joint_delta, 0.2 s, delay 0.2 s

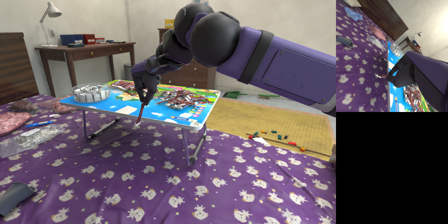R joints 12 4 114 58 -60 -38, 432 -238 321, 10 -22 -97, 75 -62 22, 0, tips 15 43 123, 17 53 120, 6 33 71, -8 29 64, -17 31 56. Torso joints 181. Base. Camera 351 241 494, 4 -92 -40, -100 -4 -1

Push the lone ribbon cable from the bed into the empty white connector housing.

R569489517352597631500t504523488i503482492m501500500r500500498l501500501 B500500500
